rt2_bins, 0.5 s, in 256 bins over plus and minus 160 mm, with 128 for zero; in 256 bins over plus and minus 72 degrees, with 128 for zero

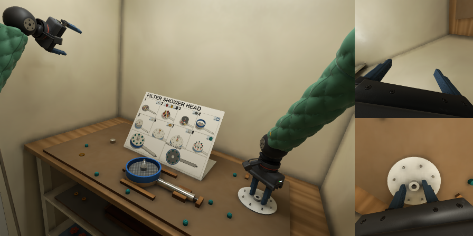R 323 -855 31, 0 0 -100, 90 43 0, 42. L 665 -44 473, 93 -31 -22, 0 58 -82, 110. Base. Camera -244 -488 486, 95 -6 -32, -2 -99 12

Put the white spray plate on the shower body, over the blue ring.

0 128 128 128 128 128 128 215 128 128 128 128 128 128 0 128 128 128
